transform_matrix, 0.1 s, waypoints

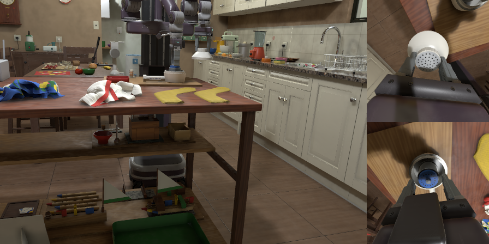R 556 15 972, -1 0 -100, 100 0 -1, 70. L 443 192 1042, 1 0 -100, -51 -86 0, 57. Base. Camera 2162 -284 1091, -94 21 -26, 21 98 4
right matrix: 0.003 1.000 -0.006 0.556 1.000 -0.003 0.002 0.015 0.002 -0.006 -1.000 0.972; gripper: 0.070
left matrix: 0.860 -0.510 0.005 0.443 -0.510 -0.860 -0.002 0.192 0.005 -0.001 -1.000 1.042; gripper: 0.057
base: 0.000 0.000 0.000

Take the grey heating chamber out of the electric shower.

right matrix: 0.015 1.000 -0.004 0.556 1.000 -0.015 0.005 0.015 0.005 -0.004 -1.000 0.940
left matrix: 0.860 -0.510 0.005 0.443 -0.510 -0.860 -0.001 0.191 0.005 -0.001 -1.000 1.042; gripper: 0.047
